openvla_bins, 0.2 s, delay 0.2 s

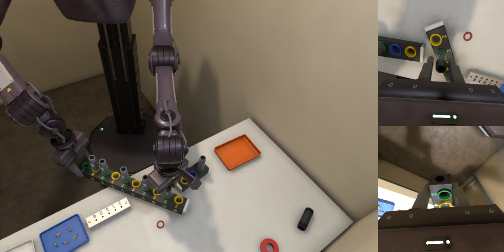R -353 137 883, 16 69 70, 34 -71 62, 45. L -62 187 790, -7 63 77, -70 52 -49, 30. Camera 820, 7 -64 -77

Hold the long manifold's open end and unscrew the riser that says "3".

128 128 128 128 128 128 80 128 130 131 128 128 128 1
